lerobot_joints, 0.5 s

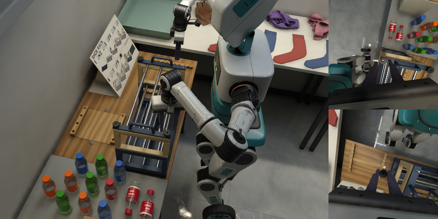R joints 121 61 -102 132 -68 92 -108, 314 -229 1032, 0 0 -100, 4 100 0, 29. L joints 138 66 -112 118 -63 101 152, 349 302 1100, 0 0 -100, 98 20 0, 38. Torso joints 365. Base. Camera 373 1164 2174, 0 -66 -75, -100 -4 4
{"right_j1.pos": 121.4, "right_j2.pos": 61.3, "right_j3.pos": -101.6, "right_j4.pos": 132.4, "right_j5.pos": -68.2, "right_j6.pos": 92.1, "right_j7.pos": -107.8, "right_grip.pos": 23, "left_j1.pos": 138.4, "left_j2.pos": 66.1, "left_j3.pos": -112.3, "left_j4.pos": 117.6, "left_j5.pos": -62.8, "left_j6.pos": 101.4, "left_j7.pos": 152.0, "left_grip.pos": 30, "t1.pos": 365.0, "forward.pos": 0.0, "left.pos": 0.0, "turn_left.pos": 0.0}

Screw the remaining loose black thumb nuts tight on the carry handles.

{"right_j1.pos": 122.8, "right_j2.pos": 51.5, "right_j3.pos": -94.6, "right_j4.pos": 129.9, "right_j5.pos": -61.0, "right_j6.pos": 93.5, "right_j7.pos": -121.0, "right_grip.pos": 0, "left_j1.pos": 138.4, "left_j2.pos": 66.1, "left_j3.pos": -112.3, "left_j4.pos": 117.6, "left_j5.pos": -62.7, "left_j6.pos": 101.4, "left_j7.pos": 152.0, "left_grip.pos": 30, "t1.pos": 364.9, "forward.pos": 0.0, "left.pos": 0.0, "turn_left.pos": 0.0}
